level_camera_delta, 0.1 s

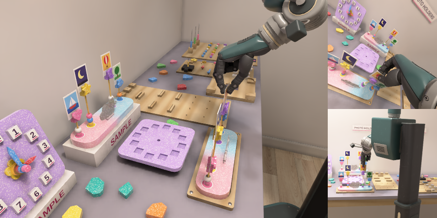R 159 239 498, -8 100 2, -93 -9 36, 0, tips 14 40 124, 23 53 125, 6 51 125, -10 43 56, -22 41 51. Base. Camera 1255, 0 52 86, 100 -1 0

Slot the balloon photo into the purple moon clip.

R499504500500500500501t500508498i499497499m500495497r500500500l500500500 B500500500
